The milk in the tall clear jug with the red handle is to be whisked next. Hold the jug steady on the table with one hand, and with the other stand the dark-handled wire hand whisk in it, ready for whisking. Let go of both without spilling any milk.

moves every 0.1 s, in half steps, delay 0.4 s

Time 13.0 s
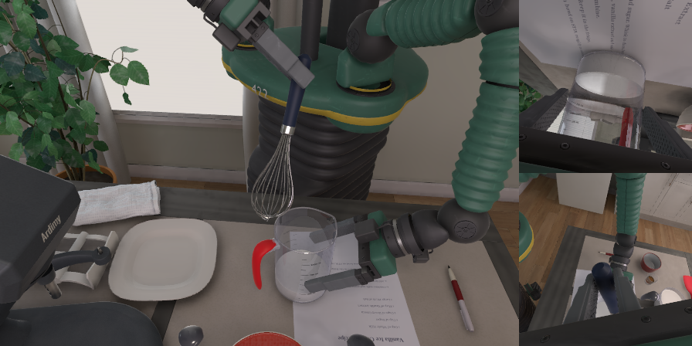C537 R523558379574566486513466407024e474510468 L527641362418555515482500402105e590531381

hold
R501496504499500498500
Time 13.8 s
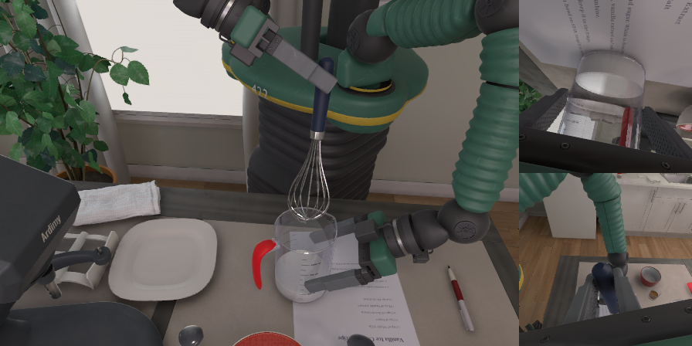C537 R531557375582554483497473404024e473513465 L527641362418555515482500402105e590531381

R498496507
hold
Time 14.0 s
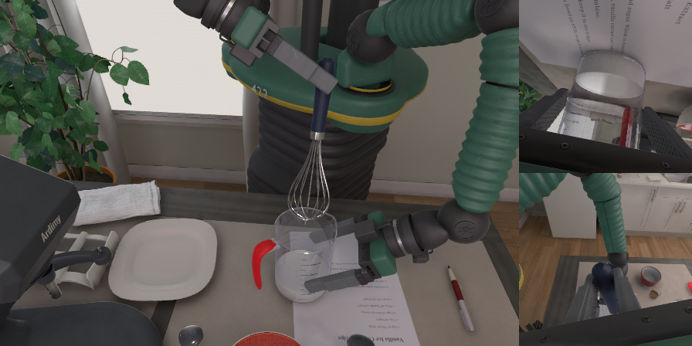C537 R531557374582554483498473404024e473513465 L527641362418555515482500402105e590531381

R500496506
hold
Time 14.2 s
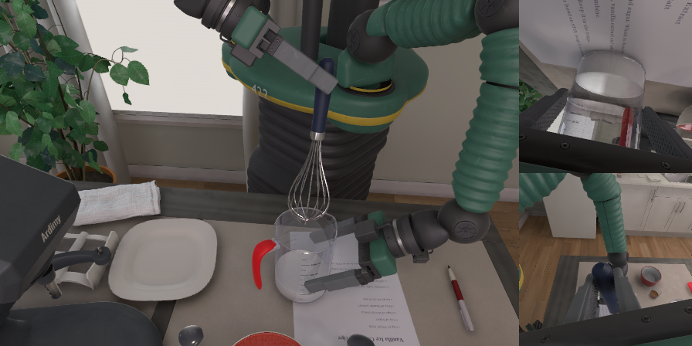C537 R531557374582555483498473404024e473513465 L527641362418555515482500402105e590531381

hold
R499506504
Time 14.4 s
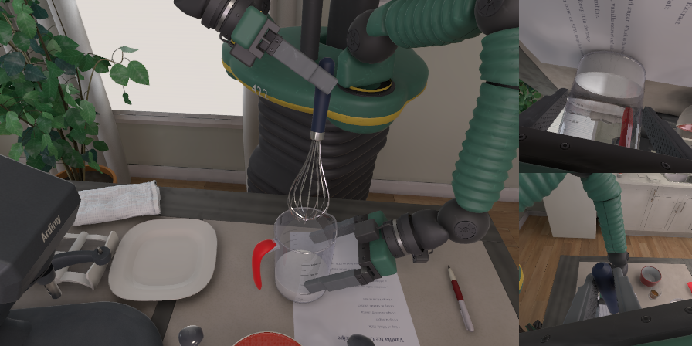C537 R531557375582555483497473404024e473513465 L527641362418555515482500402105e590531381

R499518504
R498540501
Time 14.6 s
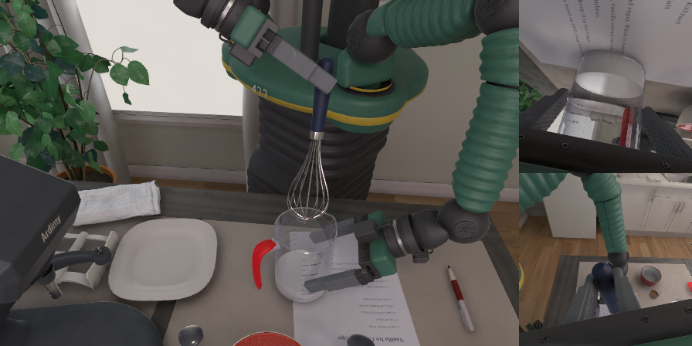C537 R531557375582555483497473404024e473513465 L527641362418555515482500402105e590531381

R499560498
R499576496
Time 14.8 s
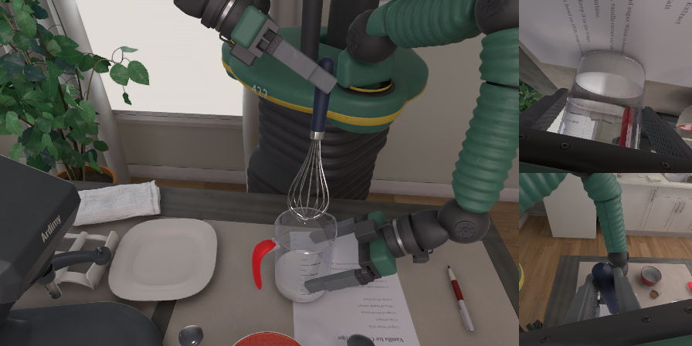C537 R531557375582555483498473404024e473513465 L527641362418555515482500402105e590531381

R499582498499502503500
R499584504497502503500
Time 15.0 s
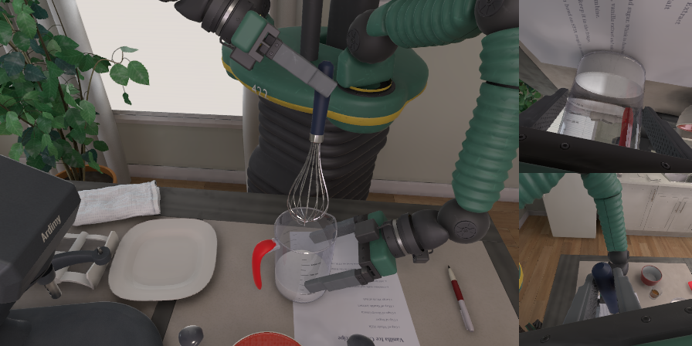C537 R531559375582554483498473404024e472513465 L527641362418555515482500402105e590531381

R501582510492500503500
R503576516489500504500
